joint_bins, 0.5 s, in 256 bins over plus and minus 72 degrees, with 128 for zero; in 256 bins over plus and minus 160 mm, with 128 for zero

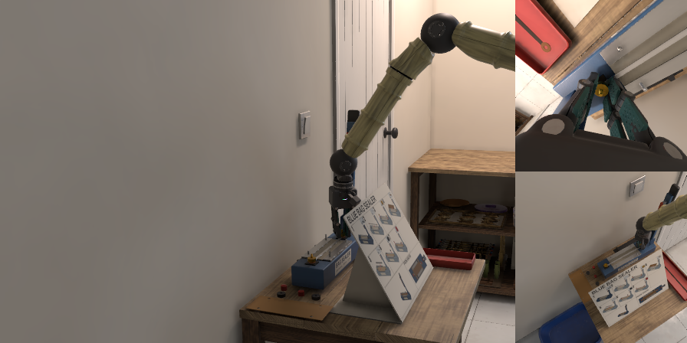R joints 124 46 -13 83 -36 -31 82, 625 -779 95, -2 -13 -99, 99 -13 -1, 20. Torso joints 758. Base. Camera 1432 1053 691, -27 -94 -19, -96 28 -3

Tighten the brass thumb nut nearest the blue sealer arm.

120 118 121 119 164 116 189 37 128 128 128 128
